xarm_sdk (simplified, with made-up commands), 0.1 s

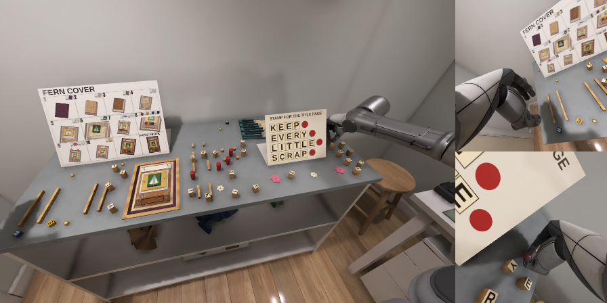R 692 -617 32, 5 -24 -97, 98 19 0, 3, tips 16 37 134, 17 64 135, 7 47 72, -11 44 64. L 519 521 212, 0 0 -100, -97 -26 0, 43, tips 14 -21 134, 25 -80 135, 6 -81 135, -12 -81 131. Base. Head -12 41. Camera 136 -17 534, 73 -15 -66, -20 -98 0
right.set_servo_cartesian([691.6, -616.8, 31.6, 179.8, 14.2, 100.6])
right.set_gripper_position(23)
right.move_thumb(16.3, 36.8, 134.1)
right.move_index(17.2, 64.3, 135.1)
right.move_middle(7.3, 47.4, 72.2)
right.move_ring(-10.7, 44.2, 63.8)
left.set_servo_cartesian([519.2, 521.2, 212.3, -180.0, -0.1, -75.2])
left.set_gripper_position(354)
left.move_thumb(13.7, -21.1, 134.1)
left.move_index(25.0, -80.4, 135.4)
left.move_middle(6.1, -80.6, 135.0)
left.move_ring(-11.6, -80.9, 131.1)
base.move(0.0, 0.0, 0.0)
head.move(-11.7, 41.3)

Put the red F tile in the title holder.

right.set_servo_cartesian([691.6, -616.7, 38.3, 179.8, 14.2, 100.6])
right.set_gripper_position(0)
right.move_thumb(17.1, 46.0, 130.9)
right.move_index(18.8, 55.2, 132.4)
right.move_middle(7.2, 47.3, 70.6)
right.move_ring(-10.7, 44.9, 61.3)
left.set_servo_cartesian([519.1, 521.3, 212.3, -179.9, -0.1, -75.2])
left.move_thumb(13.6, -21.2, 134.1)
left.move_ring(-11.6, -80.6, 131.1)
